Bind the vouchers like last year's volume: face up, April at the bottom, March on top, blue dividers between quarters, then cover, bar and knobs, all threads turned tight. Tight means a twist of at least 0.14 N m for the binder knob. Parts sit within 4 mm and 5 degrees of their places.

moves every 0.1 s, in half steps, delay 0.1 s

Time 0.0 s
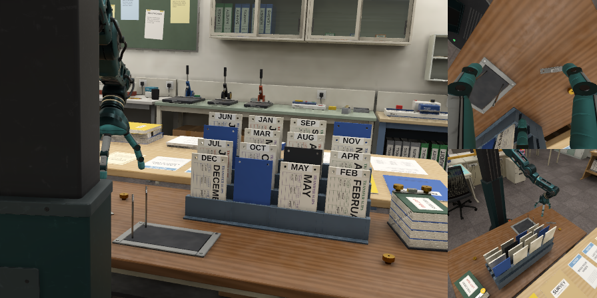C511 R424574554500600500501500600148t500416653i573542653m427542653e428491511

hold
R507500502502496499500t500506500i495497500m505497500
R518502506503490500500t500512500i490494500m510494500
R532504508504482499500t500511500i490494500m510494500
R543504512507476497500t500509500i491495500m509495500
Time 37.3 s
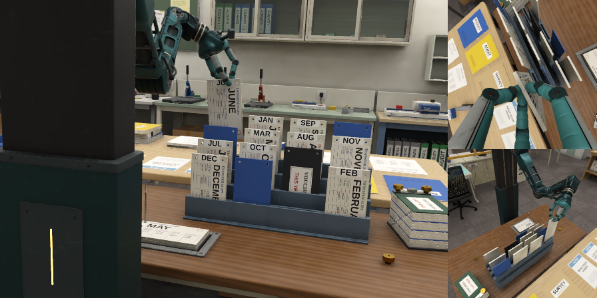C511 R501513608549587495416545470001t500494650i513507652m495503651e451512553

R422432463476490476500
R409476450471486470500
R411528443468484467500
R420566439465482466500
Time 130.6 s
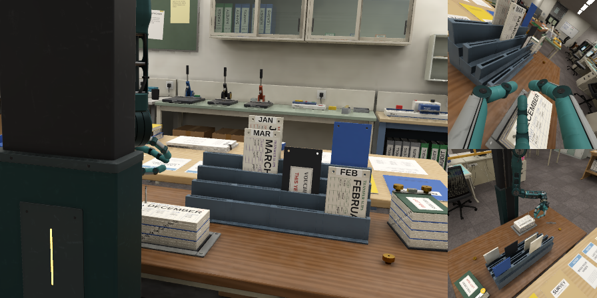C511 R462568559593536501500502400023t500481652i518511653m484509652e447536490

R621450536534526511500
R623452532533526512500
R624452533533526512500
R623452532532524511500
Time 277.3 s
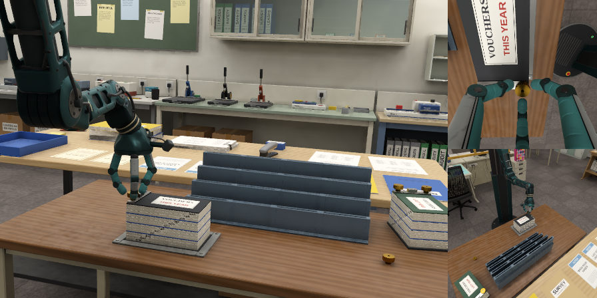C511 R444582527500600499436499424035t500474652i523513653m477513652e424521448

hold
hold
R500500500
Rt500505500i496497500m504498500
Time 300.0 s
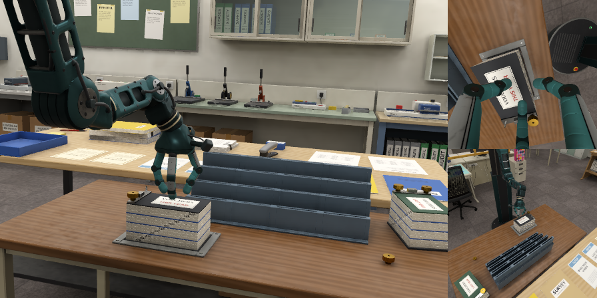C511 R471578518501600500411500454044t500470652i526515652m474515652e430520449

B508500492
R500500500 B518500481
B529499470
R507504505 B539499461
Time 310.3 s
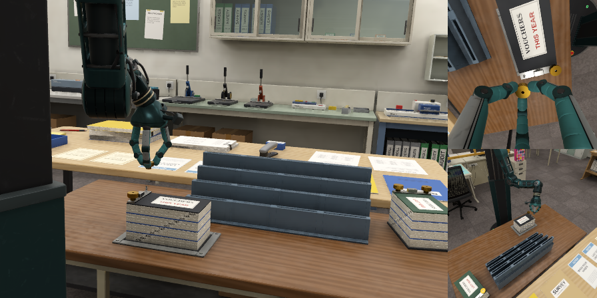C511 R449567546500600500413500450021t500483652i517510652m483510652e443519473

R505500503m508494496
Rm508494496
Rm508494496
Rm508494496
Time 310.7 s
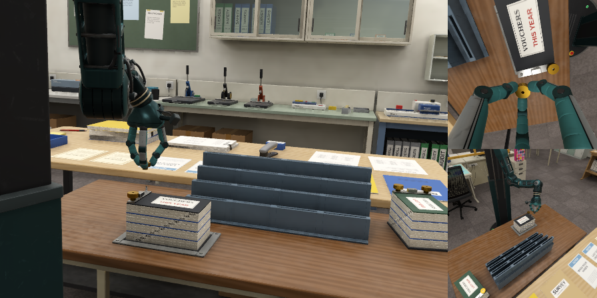C511 R449568546500600500414500450021t500483652i517510652m483510652e441519472

Ri492494496m508494496
Ri492494496m508494496
Ri492494496m508494496
Ri492494496m508494496
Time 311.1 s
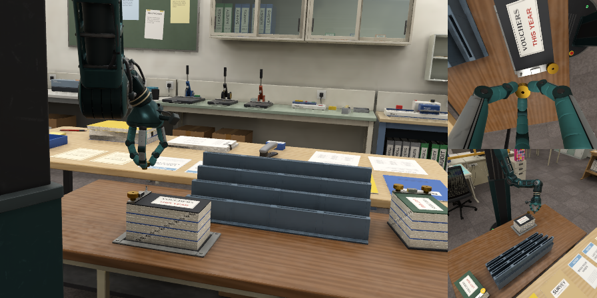C511 R448567546500600500414500450021t500483652i517510652m483510652e441519472

Ri492494496m508494496
Ri492494496m508494496 B500500500
R504508499500502500500i492494496m508494496
R509518498i492494496m508494496
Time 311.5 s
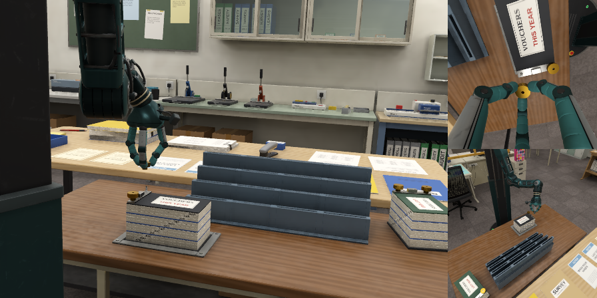C511 R448568546500600500414500450021t500483652i517510652m483510652e441519472

R507524499500502500500i492494496m508493496
R504522502i492494496m508493496
R503514500i492494496m508493496
Ri492494496m508493496
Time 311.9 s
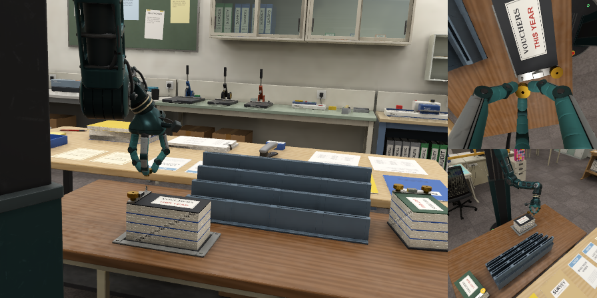C511 R450572546500600500413500451021t500483652i517510652m483510652e441519472

Ri492494496m508493496
Ri492494496m508493496
Ri492494496m508493496
R500502500i492494496m508493496
R498508501i492494496m508493496
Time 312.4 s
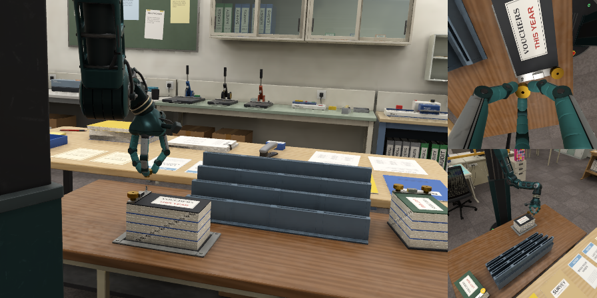C511 R450572546500600500413500451021t500483652i517510652m483510652e441519472

R498510501i492494496m508493496
R498510501i492494496m508493496
R500510500i492494496m508493496
R500510500i492494496m508493496
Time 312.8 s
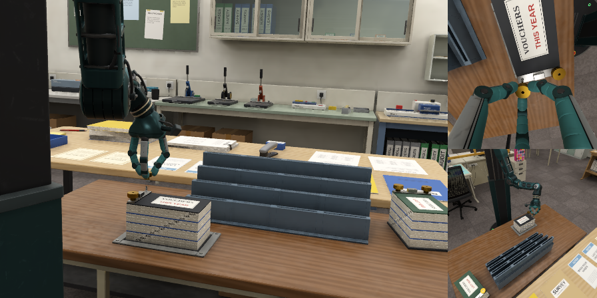C511 R450574546500600500413500451021t500483652i517510652m483510652e441519472

R501510502i492494496m508493496
R501510502i492494496m508493496
R500508500i492494496m508493496
R498508501i492494496m508493496
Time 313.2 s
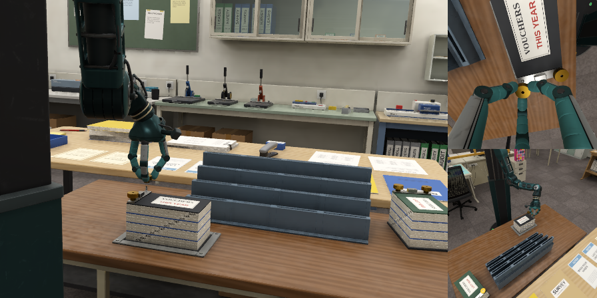C511 R450577546500600500413500451021t500483652i517510652m483510652e441519472

R498510501i493494496m508493496
R500510500i493494496m508493496
R502508499i493494496m508493496
R502508499i492494496m508493496
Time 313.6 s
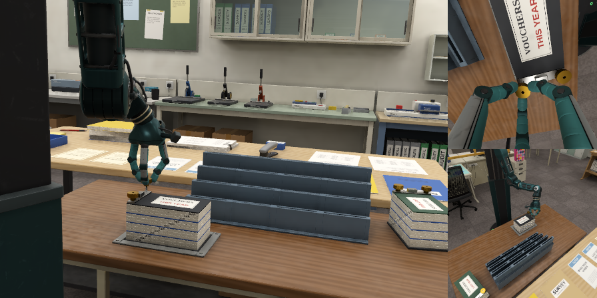C511 R449579546500600500413500451021t500483652i517510652m483510652e441519472

R500510500i492494496m508493496
R500510500i492494496m508493496
R500508500i493494496m508493496
R500508500i493494496m508493496
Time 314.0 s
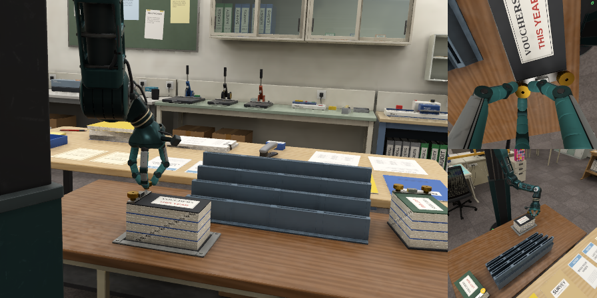C511 R450581546500600500413500451021t500483652i517510652m483510652e441519472

Ri493494496m508493496
Ri492494496m508492496
Ri492494496m507493496
Ri492494496m507493496
R500500500497504500500i492494496m507493496
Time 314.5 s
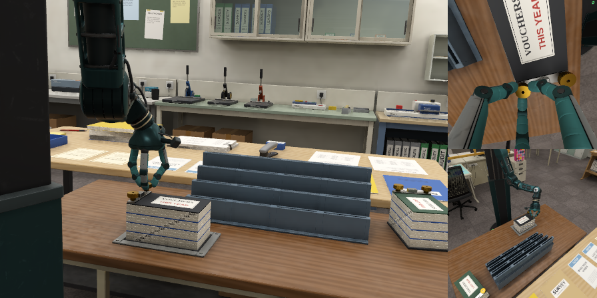C511 R450582546500600500413500451021t500483652i517510652m483510652e441519472

R500500500497536500500i492494496m507493496
R500502500500574500500i492494496m508493496
R500502500500598500500i492494496m508492496
R500500500499604498500t500508496i491493495m509491495
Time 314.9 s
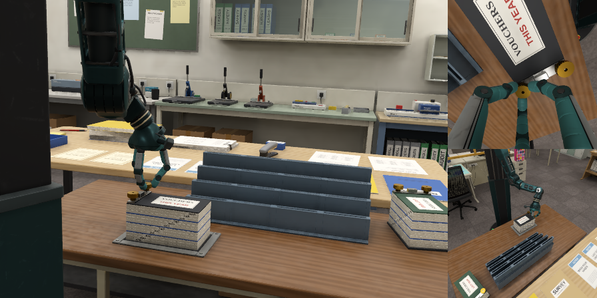C511 R450582546500600500401500485021t500483652i517510652m483510652e440516477

R501500502499604498500t500509496i489492494m510491494
R503500500499604498500t500510496i488491494m511490494
R503500500500604500500i488491494m511490494
R503500500500604500500i488491494m511490494
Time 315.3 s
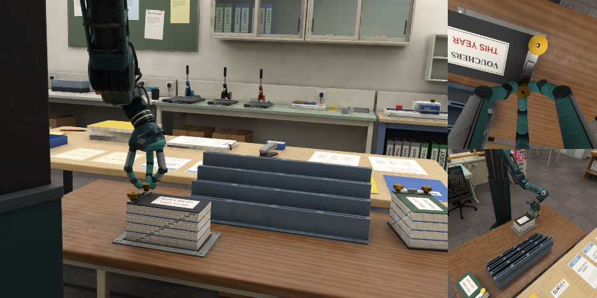C511 R450582546500600500418500558021t500483652i517510651m483510652e440508491

R503500500498604501500i489491494m511490494
R503500500498606501500t500510495i489491494m510490494
R503500500500606500500i488491494m510490494
R503500500500604500500i488491494m510490494
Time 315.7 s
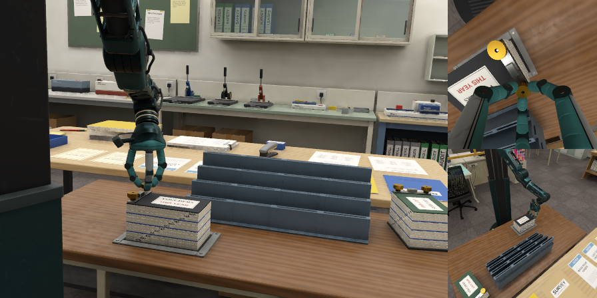C511 R450582546501600499482501598021t500483652i517510652m484509652e445498503

R503500500500604500500i488491494m510490494
R503500500501606502500i489491494m510490494
R503500497501606502500i489491494m510490494
R503500497503604500500i489491494m510490494
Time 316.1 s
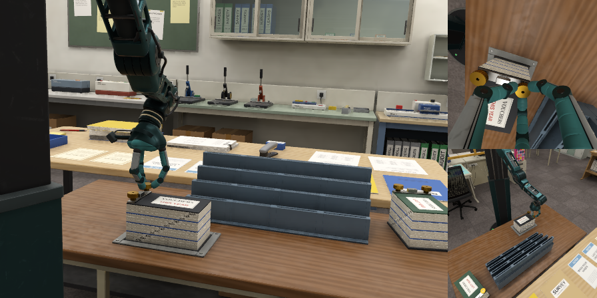C511 R449582546501600499556501583021t500483652i517510652m484509652e451499502

R502500499502604499500i489491494m510490494
R502500499500606500500i489491493m510490494
R502500499503606500500i489491493m510490494
R502500499503606500500i489491494m510490494
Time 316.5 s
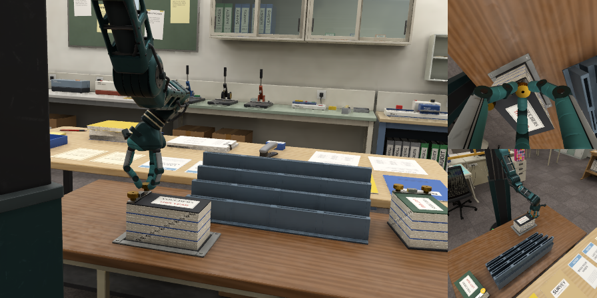C511 R449582546501600498598500521020t500482652i517510651m484509652e454509489

R502500499502606499500i489491494m510490494
R502500499502606499500i489491494m509490494
R500500497503606497500i490491494m509491494
R502500499503604497500i490491494m509490494
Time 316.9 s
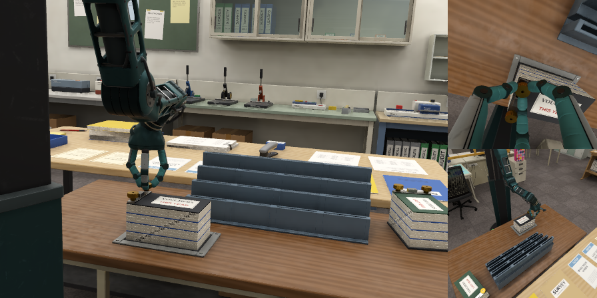C511 R449582546500600498585499447020t500482652i517510651m484509652e452517475

R502500499503604497500i490491494m509490494
R502500499503602497500i490491494m509490494
R500498500503570497500i490491494m509490494
R500498500503530497500i490491494m509490494
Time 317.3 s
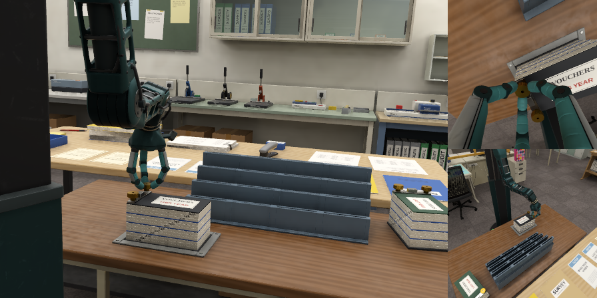C511 R449582546499600498527499404020t500482652i517510651m484509652e448521465

Ri490491494m509490494
Ri490491494m509490494
R502500499500500500500t500510496i492492495m508492495
R502500499500504500500t500504498i497497498m503496498
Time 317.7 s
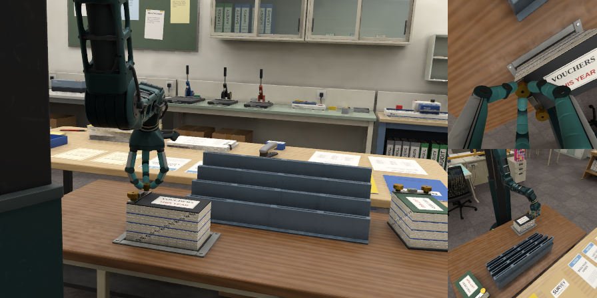C511 R449582546500600499521499402020t500482652i517510651m484509652e447522463

R502500499500506500500t500499500i501500500m499500500
R502500499500506500500t500499500
Rt500498500i501501500m499501500
R500498500t500498500i502501500m498501500
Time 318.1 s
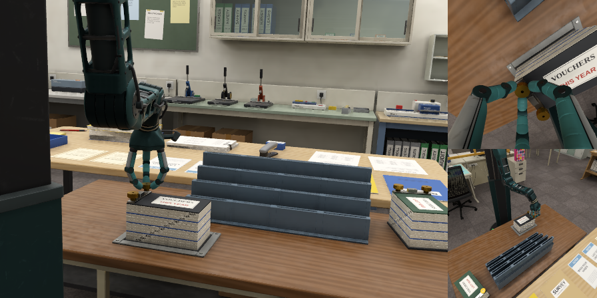C511 R449582546500600499517499402024t500480652i518510651m483510652e447522463

R503494500500496500500t500495500i504502500m496502500
R503494500500466500500t500495500m496502500
R501498502500428500500i503502501m496502500
R501500502500402500500
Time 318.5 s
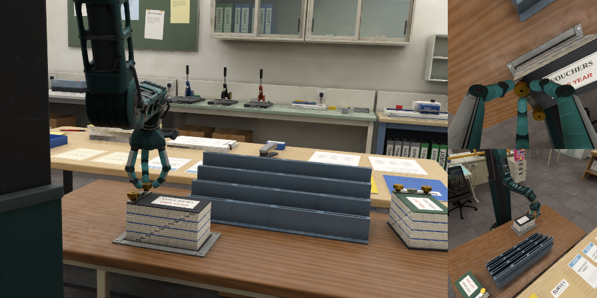C511 R450581546500600499534499406032t500475652i521512651m479512652e447522464

R501500502500392503500
R501498502500388503500
R501498502501388502500
R501500502501388502500
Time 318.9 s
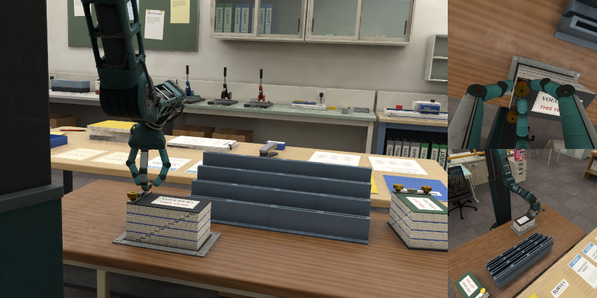C511 R450581546500600499591499459035t500474652i522513652m477513652e451518473

R498500501498388501500
R498498501498388501500
R500498500498388501500
R500500500498388501500
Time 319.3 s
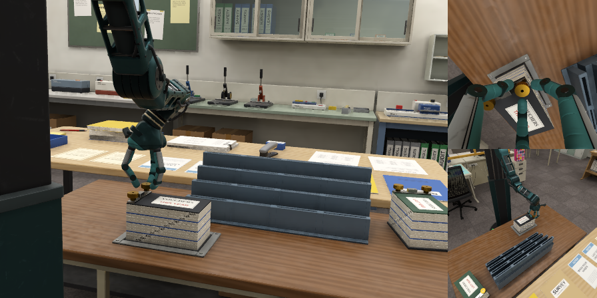C511 R450581546500600500592500539035t500474652i522513652m477513652e454510488

R498500501497388500500
R500498500499388498500
R500498500500388500500
R499500498500388500500
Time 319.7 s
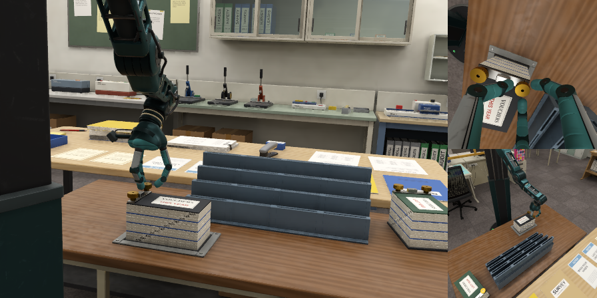C511 R450581546500600499533501594035t500474652i522513652m477513652e451499501

R498498501500388500500
R498500501500388500500
R498500501500388500500
R500500500500388500500
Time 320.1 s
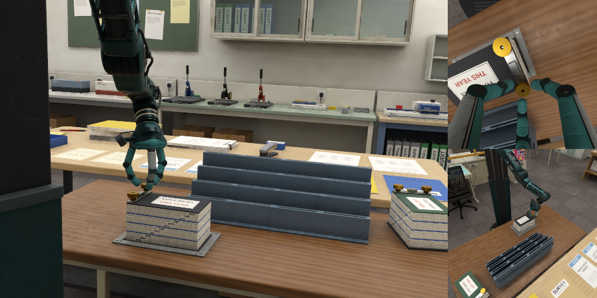C511 R450581546499600499453501588035t500474652i522513652m477513652e444499502

R499500498502388499500
R499502498503388500500
R499502498501388502500
R502500499500388500500
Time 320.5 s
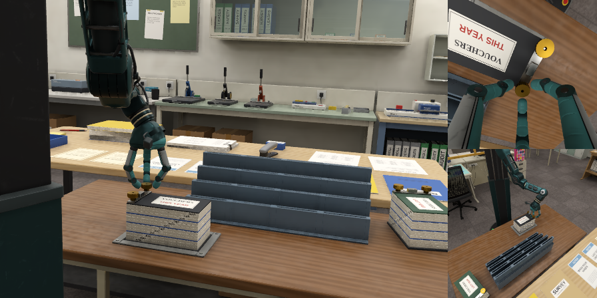C511 R449581546499600499403500525035t500474652i522513652m477513652e440510488

R500500500501388502500
R500502500501388502500
R500502497501388502500
R500500497501390502500
